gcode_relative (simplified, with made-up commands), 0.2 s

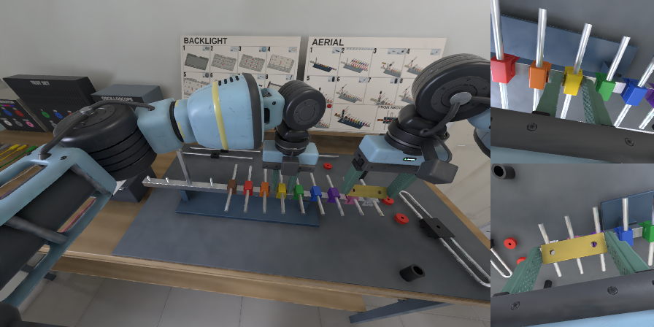R 462 -234 151, 0 0 -100, 0 100 0, 83. L 494 -59 105, -5 -1 -100, -2 -100 1, 29. Base. Camera 211 8 428, 74 7 -67, 10 -99 0

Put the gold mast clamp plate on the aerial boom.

T1 G91 G1 X0.0 Y0.0 Z0.0 A0.0 B0.0 C0.0 S73.2
T2 G91 G1 X2.8 Y3.3 Z19.1
